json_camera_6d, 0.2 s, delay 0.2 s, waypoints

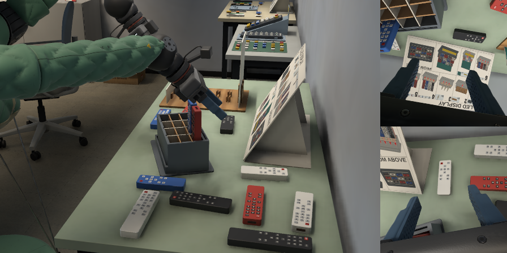R 72 -46 1142, 70 62 36, 9 43 -90, 68. L -82 -210 1397, 62 75 22, 19 -42 89, 68. Base. Camera 617, 0 -92 -39
{"right": {"position": [0.072, -0.046, 1.142], "rotation": [0.709, -0.661, -0.245, 0.087, 0.427, -0.900], "gripper": 0.068}, "left": {"position": [-0.082, -0.210, 1.397], "rotation": [-0.761, 0.504, 0.408, 0.195, -0.423, 0.885], "gripper": 0.068}, "base": [0.000, 0.000, 0.000]}

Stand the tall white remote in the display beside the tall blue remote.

{"right": {"position": [0.151, 0.051, 1.024], "rotation": [0.879, -0.404, -0.252, -0.058, 0.434, -0.899], "gripper": 0.069}, "left": {"position": [-0.082, -0.085, 1.280], "rotation": [-0.515, 0.274, 0.812, 0.756, -0.301, 0.581], "gripper": 0.068}, "base": [0.000, 0.000, 0.000]}
